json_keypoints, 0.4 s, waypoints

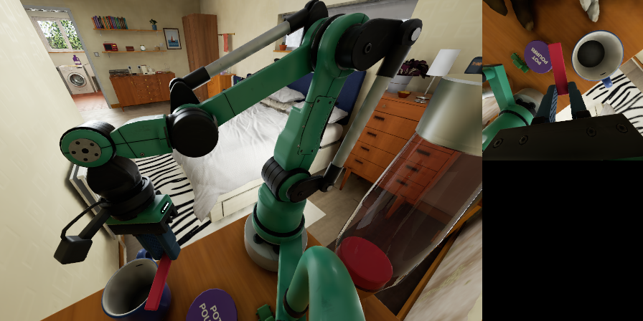R 166 145 145, -22 5 -98, 97 13 -21, 17. Camera 21 254 405, 19 -80 -56, -97 -24 0
{"arm": {"points": [191.9, 139.6, 261.9, 148.2, 142.7, 148.6, 184.0, 147.5, 141.0]}}

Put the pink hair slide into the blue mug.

{"arm": {"points": [118.9, 136.2, 215.8, 82.3, 103.9, 105.7, 98.0, 114.5, 99.2]}}
